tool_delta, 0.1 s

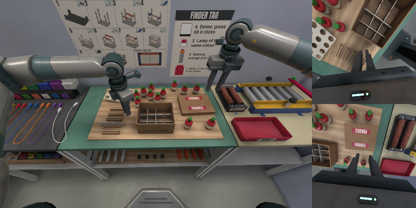R 288 399 465, 0 100 0, 100 0 0, 38. L -147 479 379, 0 100 1, 63 0 -77, 12. Base. Head 0 48. Camera 611, 0 74 67, 100 0 0

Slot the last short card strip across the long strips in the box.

R500500500500500500500 L458474502500500526500 B500500500
